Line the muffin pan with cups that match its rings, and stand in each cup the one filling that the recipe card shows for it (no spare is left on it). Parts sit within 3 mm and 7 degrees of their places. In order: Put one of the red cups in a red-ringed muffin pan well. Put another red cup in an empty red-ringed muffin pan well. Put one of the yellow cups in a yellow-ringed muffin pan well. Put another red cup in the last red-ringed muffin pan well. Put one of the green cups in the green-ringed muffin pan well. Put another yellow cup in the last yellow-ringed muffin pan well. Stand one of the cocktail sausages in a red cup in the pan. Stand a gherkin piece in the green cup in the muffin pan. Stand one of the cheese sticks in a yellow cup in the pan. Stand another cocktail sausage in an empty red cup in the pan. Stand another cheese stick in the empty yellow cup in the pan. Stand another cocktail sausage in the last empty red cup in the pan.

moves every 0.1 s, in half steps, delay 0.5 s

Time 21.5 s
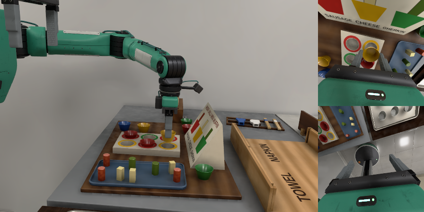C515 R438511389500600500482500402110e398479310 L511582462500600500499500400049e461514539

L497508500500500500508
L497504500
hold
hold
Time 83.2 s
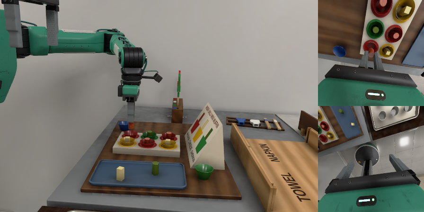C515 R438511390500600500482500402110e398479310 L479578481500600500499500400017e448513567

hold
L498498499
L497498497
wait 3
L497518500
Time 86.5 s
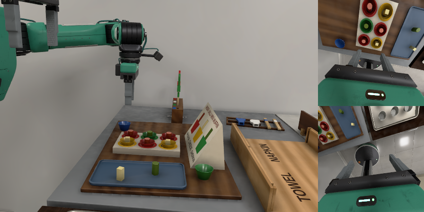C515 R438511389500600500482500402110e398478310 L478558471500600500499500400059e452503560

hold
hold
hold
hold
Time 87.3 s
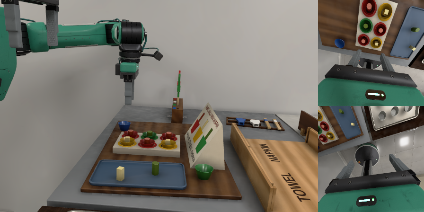C515 R438511390500600500482500402110e398478310 L478558471500600500500500400059e452503559

done
